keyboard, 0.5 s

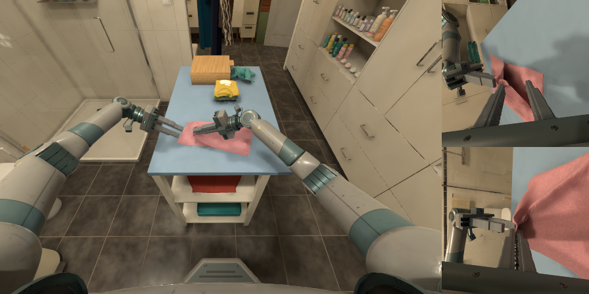R -109 561 565, -89 42 17, 40 91 -11, 3. L -201 576 574, 86 50 -6, -50 86 3, 44. Base. Head 0 50. Camera 638, 0 77 64, 100 0 0

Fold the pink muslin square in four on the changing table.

L> d19 r8 w5 k1 e4 l9 x8
